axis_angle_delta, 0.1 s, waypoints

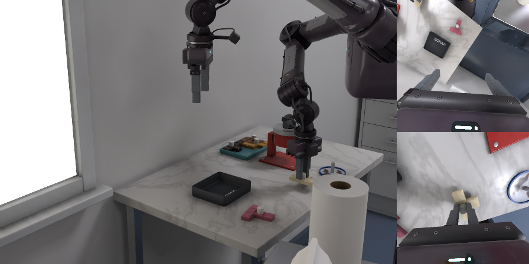R 236 -144 48, 0 0 -100, -70 -71 0, 18. L 514 128 378, 0 0 -100, 0 100 0, 110. Base. Camera 255 1477 743, 18 -93 -33, -98 -19 0

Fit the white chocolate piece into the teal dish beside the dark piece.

right position: 3.0 -1.8 3.1; rotation: -0.16 0.03 -0.99 0.4; gripper: 1.5
left position: 0.0 0.0 0.0; rotation: -0.30 -0.95 0.06 0.1
base: 0.1 0.0 0.0
